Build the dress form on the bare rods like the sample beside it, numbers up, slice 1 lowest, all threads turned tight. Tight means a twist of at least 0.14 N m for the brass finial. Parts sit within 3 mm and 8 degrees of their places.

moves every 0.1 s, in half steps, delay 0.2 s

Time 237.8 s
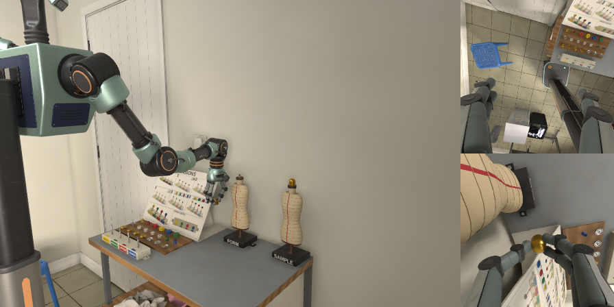C510 R481601568496600507424501435016t500484645i512516646m488516646e438547497 L313512593500600500587500450126t500575645i512426647m488426647e241438562

R544398501497504495500
R549404496497508495500
R554416488496510497500
R558428481498510500500
R555448474498510500500
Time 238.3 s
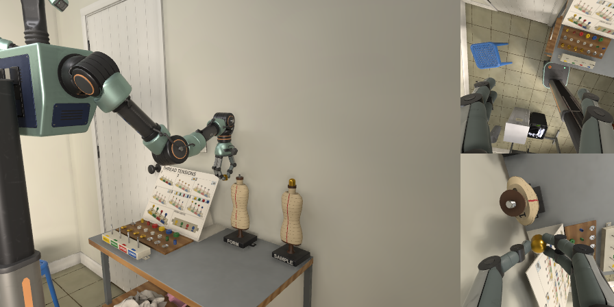C510 R492575570500600504421503438016t500484645i512516646m488516646e447539504 L313512593500600500587500450126t500575645i512426647m488426647e241438562

R549466469496510499500
R540486468496510501500
R529500470496508501500
R515506480
R503506492
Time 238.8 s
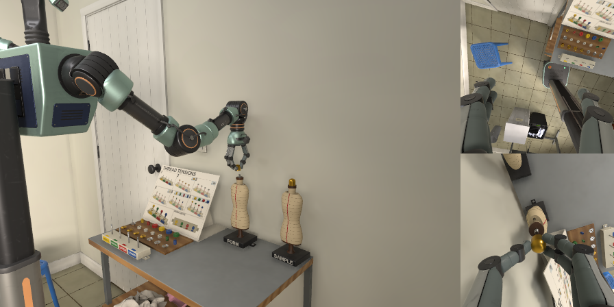C510 R505566563500600501416500446016t500484645i512516646m488516646e456531503 L313511593500600500587500450126t500575645i512426647m488426647e241438562

hold
hold
R498498498
hold
R500500498500498500500
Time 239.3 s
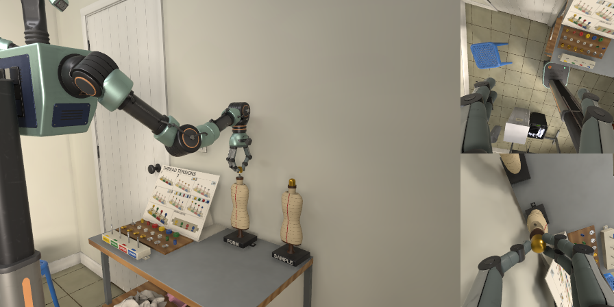C510 R506567561500600500416500446016t500484645i512516646m488516646e457531502 L313512593500600500587500450126t500575645i512426647m488426647e241438562

R500502500500492500500
R498506502500486500500
R498506500500488500500
R498506500
R498504500
R498504500
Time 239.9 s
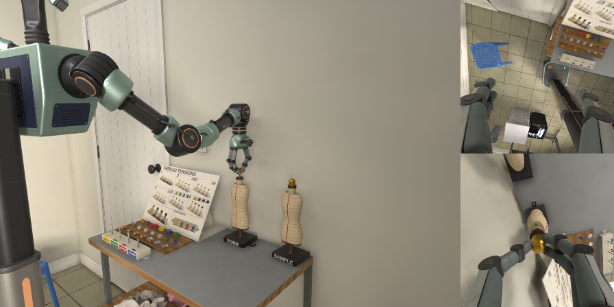C510 R506569562500600500420500440016t500484645i512516646m488516646e457531503 L313511593500600500587500450126t500575645i512426647m488426647e241438562

R498504498
R498504498
R498502498
R499504496
hold
